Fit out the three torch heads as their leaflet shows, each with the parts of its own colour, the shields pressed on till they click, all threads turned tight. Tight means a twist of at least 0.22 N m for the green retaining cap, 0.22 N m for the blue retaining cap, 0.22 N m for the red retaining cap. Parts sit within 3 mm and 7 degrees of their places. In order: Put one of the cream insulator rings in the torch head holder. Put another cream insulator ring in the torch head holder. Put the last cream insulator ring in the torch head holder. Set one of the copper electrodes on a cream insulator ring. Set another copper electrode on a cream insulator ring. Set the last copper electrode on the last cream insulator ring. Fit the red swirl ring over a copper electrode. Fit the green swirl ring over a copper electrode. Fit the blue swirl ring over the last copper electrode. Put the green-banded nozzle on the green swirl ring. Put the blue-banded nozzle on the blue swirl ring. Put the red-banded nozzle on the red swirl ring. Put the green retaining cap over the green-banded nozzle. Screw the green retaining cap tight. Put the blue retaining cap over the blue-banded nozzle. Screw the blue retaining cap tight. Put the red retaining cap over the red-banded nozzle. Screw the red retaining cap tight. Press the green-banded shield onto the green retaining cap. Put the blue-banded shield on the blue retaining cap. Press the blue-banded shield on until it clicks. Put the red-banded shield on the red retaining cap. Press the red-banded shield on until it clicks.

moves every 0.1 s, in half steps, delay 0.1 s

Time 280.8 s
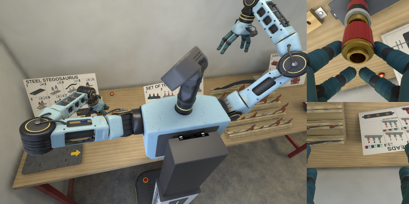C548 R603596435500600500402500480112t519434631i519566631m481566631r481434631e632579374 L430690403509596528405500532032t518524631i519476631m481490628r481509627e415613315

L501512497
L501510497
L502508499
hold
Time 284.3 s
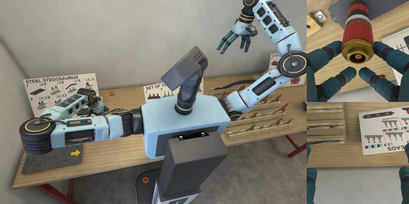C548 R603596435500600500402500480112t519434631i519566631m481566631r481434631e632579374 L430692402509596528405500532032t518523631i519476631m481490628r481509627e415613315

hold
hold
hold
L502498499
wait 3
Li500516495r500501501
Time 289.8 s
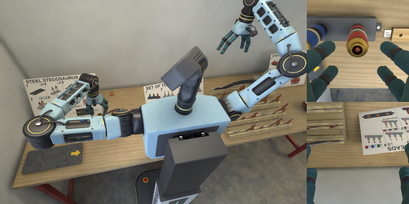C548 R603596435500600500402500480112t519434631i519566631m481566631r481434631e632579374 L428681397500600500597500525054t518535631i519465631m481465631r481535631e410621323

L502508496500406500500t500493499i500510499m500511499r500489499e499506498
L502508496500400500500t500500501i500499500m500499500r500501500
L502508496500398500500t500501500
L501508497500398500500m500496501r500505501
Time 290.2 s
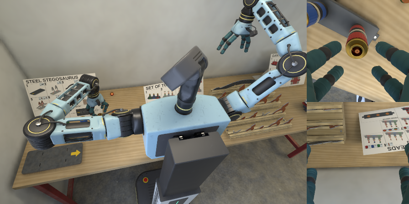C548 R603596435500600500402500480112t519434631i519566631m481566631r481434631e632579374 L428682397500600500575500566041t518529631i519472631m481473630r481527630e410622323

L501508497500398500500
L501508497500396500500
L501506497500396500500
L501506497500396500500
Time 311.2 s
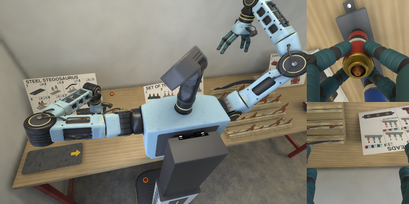C548 R603596435500600500402500480112t519434631i519566631m481566631r481434631e632579374 L428695397500600500488500401012t520514630i519485630m481485630r481516631e410620325

hold
Lt499493497i500513494m500514494r500486494
L502496496500498500500t500498499i500504498m500505498r500495498
L502496496500496500500t500501500i500499500m500499500r500501500
L502496496500488500500t500503500i500497500m500497500r500503500
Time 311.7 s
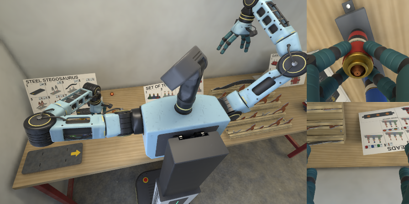C548 R603596435500600500402500480112t519434631i519566631m481566631r481434631e632579374 L428695397500600500487500401014t520514630i519484630m481484631r481517631e410620325

L503496498500450500500t500505500i500496500m500496500r500505500
L502496499500408500500t499508501i500494500m500494500r500507500
L502498499500380500500i500494500m500494500r500505500
L501500497500370500500i500496500m500497500e500504500
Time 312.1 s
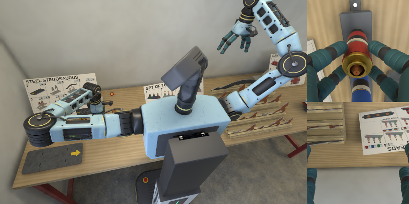C548 R603596435500600500402500480112t519434631i519566631m481566631r481434631e632579374 L429694396500600500513500401023t520519630i519480631m481479631r481521631e410620325

L501500497500366500500
L502498499500366500500
L502498499500366500500
L501498497501366502500
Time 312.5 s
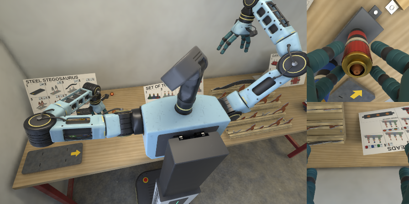C548 R603596435500600500402500480112t519434631i519566631m481566631r481434631e632579374 L429694396501600500587499451031t519523631i519476631m481476631r481524631e410620325

L501500497501366502500
L501498497500366500500
L502498499500366500500
L502498499500366500500e499504503
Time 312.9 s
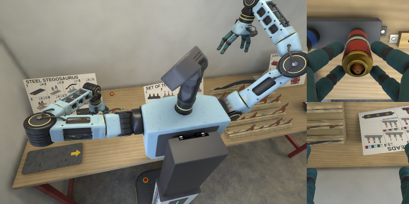C548 R603596435500600500402500480112t519434631i519566631m481566631r481434631e632579374 L428694396500600500595500531031t519523631i519476631m481476631r481524631e410620325

L502500499500366500500
L502498499500366500500
L501498497500366500500
L501498497500366500500
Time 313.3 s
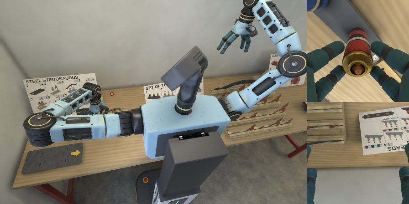C548 R603596435500600500402500480112t519434631i519566631m481566631r481434631e632579374 L428694396500600500541500591031t519523631i519476631m481476631r481524631e410620325

L501500497500366500500
L502500499498366501500e497510502
L502500499498366501500
L502498499500366500500
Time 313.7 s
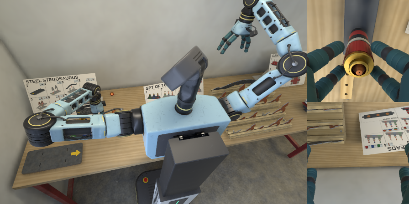C548 R603596435500600500402500480112t519434631i519566631m481566631r481434631e632579374 L428694396500600500460500592031t519523631i519476631m481476631r481524631e410619325

L501500497500366500500
L502498496500366500500
L501498497500366500500
L502498499500366500500
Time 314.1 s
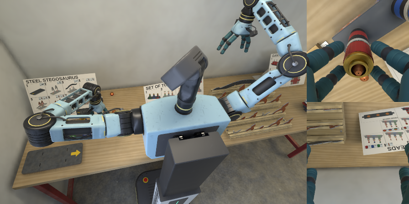C548 R603596435500600500402500480112t519434631i519566631m481566631r481434631e632579374 L428694396500600500409500542031t519523631i519476631m481476631r481524631e410620325

L502500499500366500500
L502500499500366500500
L501498497500366500500
L501498497500374500500
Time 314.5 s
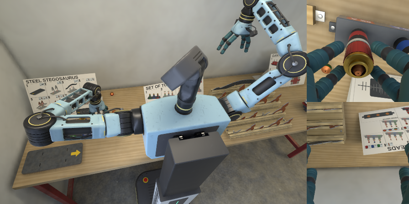C548 R603596435500600500402500480112t519434631i519566631m481566631r481434631e632579374 L428695397500600500413500451031t519523631i519476631m481476631r481524631e410619325

L501498497500414500500
L502500499500456500500
hold
hold
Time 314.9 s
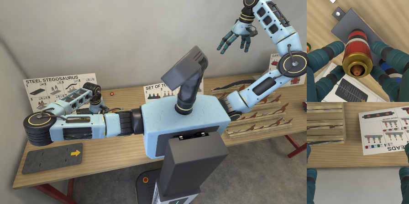C548 R603596435500600500402500480112t519434631i519566631m481566631r481434631e632579374 L428694396500600500445500417031t519523631i519476631m481476631r481524631e410619325

hold
L501498497500502500500t500495500i500505500m500506500r500494500
L501498497500504500500t500499500i500501500m500502500r500498500
Lt500495499i500508498m500508498r500492498
L502498499500510500500t500495500i500504500m500505500r500495500
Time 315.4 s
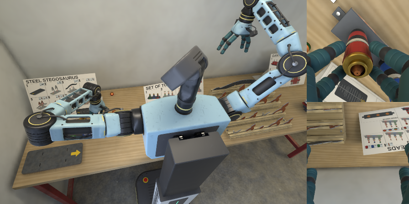C548 R603596435500600500402500480112t519434631i519566631m481566631r481434631e632579374 L428694396500600500445500416026t519521631i519478631m481479631r481521631e410619325

L502498499500544500500t500496500e499506498
L501498497502584499500t500497501i500502501m500498501r500502501
L502500496502610499500t500501500i500503501
L502500496500618500500i500501500
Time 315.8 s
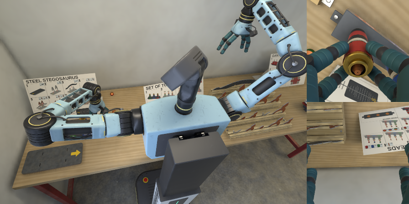C548 R603596435500600500402500480112t519434631i519566631m481566631r481434631e632579374 L428694397500600500427500432019t519517631i519482631m481482631r481519631e410619325

L502500499500620500500t500496498i500506498m500509497r500491497
L500500500500622500500t500490497i500513495m500517494r500483494
L502500499500622500500t500487495i500518492m500521491r500478491
L502498499501622502500r500480492
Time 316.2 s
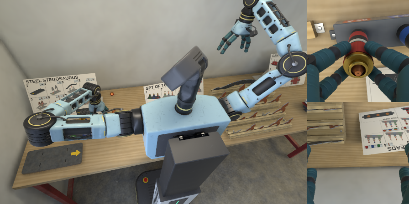C548 R603596435500600500402500480112t519434631i519566631m481566631r481434631e632579374 L428695396501600500400501499014t519515630i519485630m481483631r481518631e410619325

L502498499501622502500m500518493
L502496499500622500500
L503496498500622500500t499491497e499506498
L503498498500622500500
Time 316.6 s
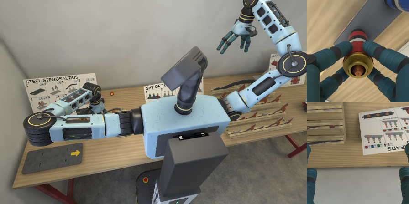C548 R603596435500600500402500480112t519434631i519566631m481566631r481434631e632579374 L428695396500600500420500561011t520513629i519486630m481484630r481517630e410619325

L503498498502622499500
L503496498500618500500
L503496498500596500500
L503496498501572502500
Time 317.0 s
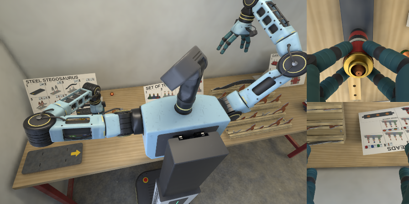C548 R603596435500600500402500480112t519434631i519566631m481566631r481434631e632579374 L428695396500600500493500600011t520513630i519486630m481485630r481517630e410620325

L503496498500556500500
L503496498500550500500
L503496498500548500500t499492497i500514494m500515494r500483493
L503496498502548499500t499491496i500516493m500517493r500481492
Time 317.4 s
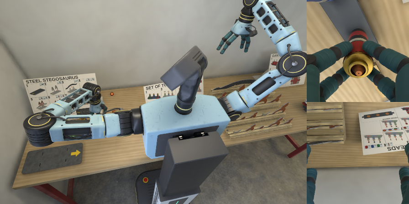C548 R603596435500600500402500480112t519434631i519566631m481566631r481434631e632579374 L428695396500600500533500594011t520513630i519486630m481485630r481517630e410620325

L503496498500548500500
L503496498500548500500
L503496498500546500500
L503496498500548500500
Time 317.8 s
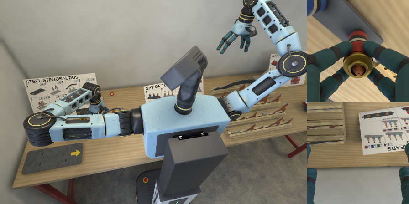C548 R603596435500600500402500480112t519434631i519566631m481566631r481434631e632579374 L428695397500600500559500580011t520513630i519486630m481485630r481516630e410620325

L503496498500548500500
L503496498501548502500
L503496498502548499500
L503496498502548499500t499490496m500519492
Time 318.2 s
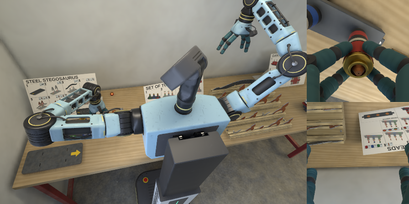C548 R603596435500600500402500480112t519434631i519566631m481566631r481434631e632579374 L428695397500600499578500562011t520513630i519486630m481485630r481516630e410620325

L503496498500548500500
L503496498500548500500
L503496498500548500500
L503496498500548500500
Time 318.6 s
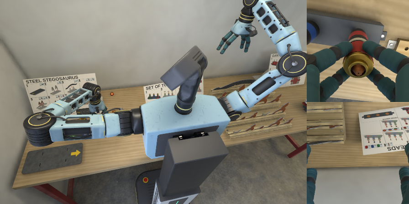C548 R603596435500600500402500480112t519434631i519566631m481566631r481434631e632579374 L428695397500600500594500533011t520513630i519486630m481485630r481516630e410620325

L503496498500548500500
L505496497500548500500e499508498
L505496497500548500500
L505496497500546500500
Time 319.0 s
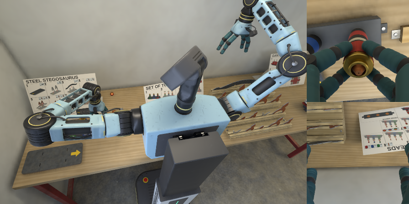C548 R603596435500600500402500480112t519434631i519566631m481566631r481434631e632579374 L428695397500600499600500504010t520512629i519486630m481485630r481516630e410620325

L505496497500538500500
L503498498500486500500
hold
hold
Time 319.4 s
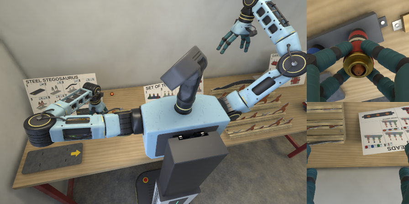C548 R603596435500600500402500480112t519434631i519566631m481566631r481434631e632579374 L428695397500600499599500487009t521511629i519486630m481486630r481516630e410621325

hold
hold
Lt499493497i500513494m500515493r500485494
Lt499501499i500504498m500505497r500495497
Lt499510501i500493501m500494500r500506500
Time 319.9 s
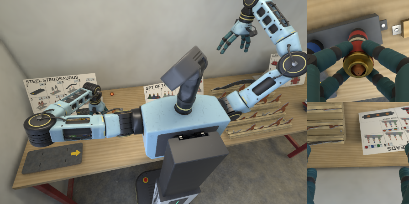C548 R603596435500600500402500480112t519434631i519566631m481566631r481434631e632579374 L428695397500600499600500496009t521512629i519486630m481485630r481515630e410621325

Lt499513502i500489501m500490501r500510501
Lt499513502i500488501m500490501r500510501
Lt499507501i500490501r500508501
Lt499501500i500496500m500497500r500503500
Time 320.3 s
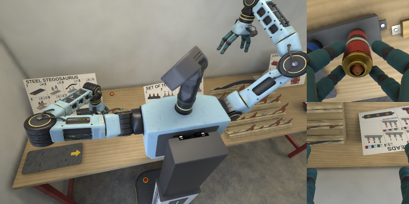C548 R603596435500600500402500480112t519434631i519566631m481566631r481434631e632579374 L428695397500600499600500496030t520524631i519478631m481477631r481523631e410621325

Li500500501m500499500
Li500501500m500501500r500499500
hold
Li500501500
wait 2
L502474499t500505500i500495500m500495500r500505500
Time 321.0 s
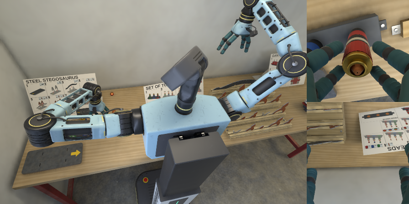C548 R603596435500600500402500480112t519434631i519566631m481566631r481434631e632579374 L428695397500600499600500496034t519525631i519475631m481475631r481525631e410621325

L503446501
L507426514500498500500
L514424534500494500500
L525452568500490500500
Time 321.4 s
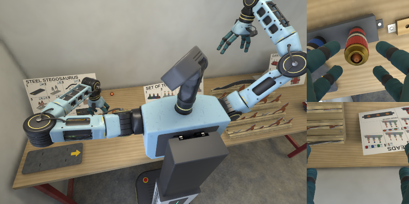C548 R603596435500600500402500480112t519434631i519566631m481566631r481434631e632579374 L429685398500600500600500497043t519530631i519470631m481471631r481529631e410620324

L533486594500488500500m500499500
L537522606500484500500
L537546606501482502500
L535568593501482502500
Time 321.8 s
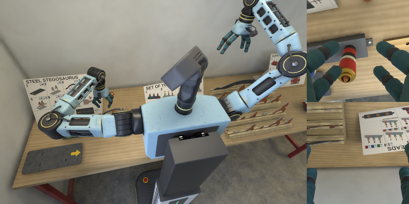C548 R603596435500600500402500480112t519434631i519566631m481566631r481434631e632579374 L433682412501600499600500503044t519530631i519470631m481470631r481530631e407638341

L532584578501482502500
L524600556502482503500
L517608539504484502500
L510600522504488502500
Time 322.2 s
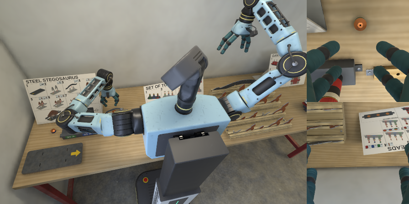C548 R604596435500600500402500480112t519434631i519566631m481566631r481434631e632579374 L439699428500600499599500516044t519530631i519470631m481470631r481530631e411654357

L505582511503492501500
L501550502
L502524499503498501500
hold
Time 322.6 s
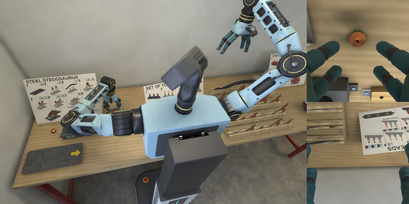C548 R603596435500600500402500480112t519434631i519566631m481566631r481434631e632579374 L439712430500600499598500520044t519530631i519470631m481470631r481530631e414659359

hold
hold
L502512492
L503528486
